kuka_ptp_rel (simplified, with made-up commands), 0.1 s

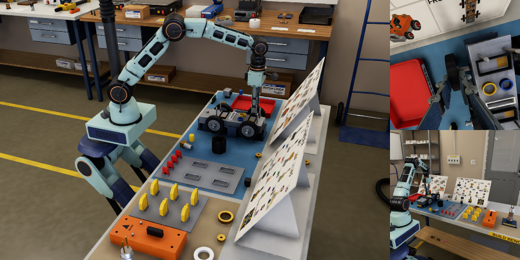R joints -18 38 5 73 -3 70 23, 578 211 96, 0 0 -100, 0 -100 0, 18. Torso joints 245. Base. Camera 877 -1221 848, -33 79 -51, 93 37 -3

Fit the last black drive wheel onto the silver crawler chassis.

PTP_REL {A1 0.53, A2 -0.52, A3 -0.06, A4 0.85, A5 0.07, A6 -0.34, A7 -0.56}
GRIP(0.0)
